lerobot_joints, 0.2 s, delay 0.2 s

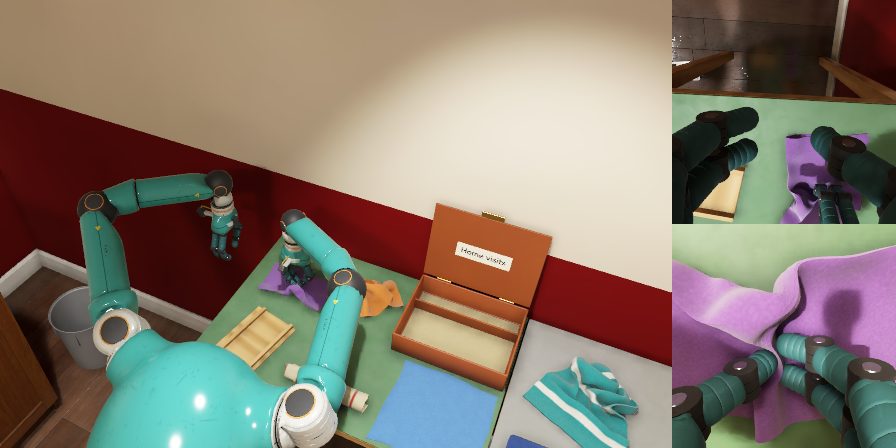R joints 130 23 -89 55 103 -84 -31, 599 65 19, 1 0 -100, 0 100 0, 0, tips 0 -13 145, 12 3 146, -12 3 147. L joints 148 78 -102 101 -66 87 49, 524 236 146, 1 0 -100, 100 0 1, 34, tips 0 26 146, 12 -24 147, -12 -25 147. Torso joints 297. Base. Camera -461 -559 1336, 68 32 -66, 43 -90 0
{"right_j1.pos": 130.1, "right_j2.pos": 23.1, "right_j3.pos": -88.6, "right_j4.pos": 55.1, "right_j5.pos": 102.8, "right_j6.pos": -83.9, "right_j7.pos": -30.9, "right_grip.pos": 0, "right_thumb_x.pos": 0.0, "right_thumb_y.pos": -12.8, "right_thumb_z.pos": 145.3, "right_index_x.pos": 11.5, "right_index_y.pos": 3.4, "right_index_z.pos": 146.4, "right_middle_x.pos": -11.5, "right_middle_y.pos": 3.4, "right_middle_z.pos": 147.1, "left_j1.pos": 148.1, "left_j2.pos": 78.5, "left_j3.pos": -101.9, "left_j4.pos": 100.9, "left_j5.pos": -66.3, "left_j6.pos": 87.2, "left_j7.pos": 49.2, "left_grip.pos": 27, "left_thumb_x.pos": 0.0, "left_thumb_y.pos": 26.1, "left_thumb_z.pos": 145.5, "left_index_x.pos": 11.5, "left_index_y.pos": -24.3, "left_index_z.pos": 146.9, "left_middle_x.pos": -11.5, "left_middle_y.pos": -24.8, "left_middle_z.pos": 146.7, "t1.pos": 297.0, "forward.pos": 0.0, "left.pos": 0.0, "turn_left.pos": 0.0}

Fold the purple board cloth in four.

{"right_j1.pos": 131.1, "right_j2.pos": 23.6, "right_j3.pos": -87.7, "right_j4.pos": 55.3, "right_j5.pos": 103.2, "right_j6.pos": -85.3, "right_j7.pos": -30.9, "right_grip.pos": 0, "right_thumb_x.pos": 0.0, "right_thumb_y.pos": 5.1, "right_thumb_z.pos": 136.6, "right_index_x.pos": 11.5, "right_index_y.pos": -9.0, "right_index_z.pos": 139.9, "right_middle_x.pos": -11.5, "right_middle_y.pos": -11.5, "right_middle_z.pos": 139.4, "left_j1.pos": 148.1, "left_j2.pos": 78.5, "left_j3.pos": -101.9, "left_j4.pos": 101.0, "left_j5.pos": -66.3, "left_j6.pos": 87.2, "left_j7.pos": 49.3, "left_grip.pos": 27, "left_thumb_x.pos": 0.0, "left_thumb_y.pos": 26.3, "left_thumb_z.pos": 145.4, "left_index_x.pos": 11.5, "left_index_y.pos": -24.7, "left_index_z.pos": 146.6, "left_middle_x.pos": -11.5, "left_middle_y.pos": -25.6, "left_middle_z.pos": 146.7, "t1.pos": 296.9, "forward.pos": -0.1, "left.pos": -0.1, "turn_left.pos": 0.0}
